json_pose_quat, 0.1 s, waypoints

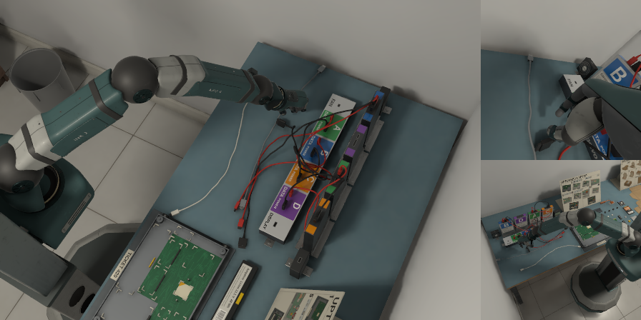R 638 -386 56, 4 15 -99, 68 -73 -8, 10, tips 15 29 124, 15 65 126, 6 44 74. Base. Camera -116 -764 1431, 35 28 -89, 49 -87 -7
{"arm": {"position": [0.638, -0.386, 0.056], "rotation": [0.064, -0.929, -0.361, -0.049], "gripper": 0.010, "thumb": [0.015, 0.029, 0.124], "index": [0.015, 0.065, 0.126], "middle": [0.006, 0.044, 0.074]}, "base": [0.000, 0.000, 0.000]}

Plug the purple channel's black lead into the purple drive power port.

{"arm": {"position": [0.634, -0.381, 0.052], "rotation": [0.059, -0.878, -0.473, 0.041], "thumb": [0.015, 0.030, 0.124], "index": [0.016, 0.066, 0.126], "middle": [0.006, 0.044, 0.075]}, "base": [0.001, 0.000, 0.000]}
